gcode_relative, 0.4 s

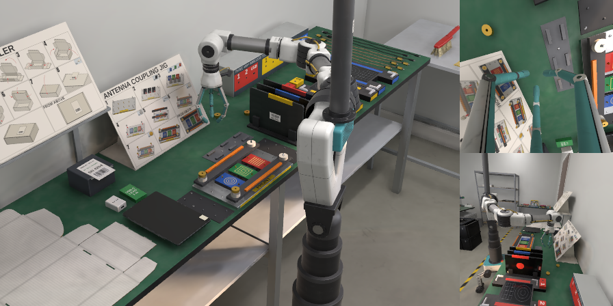R 573 -446 86, 0 0 -100, -45 89 1, 36, tips 0 -25 199, 21 12 200, -21 12 200. Base. Camera -358 1534 1368, 33 -77 -55, -92 -40 0

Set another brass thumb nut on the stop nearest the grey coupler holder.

G91 G1 X29.7 Y-92.4 Z-4.6 A0.1 B0.2 C1.3 S35.9
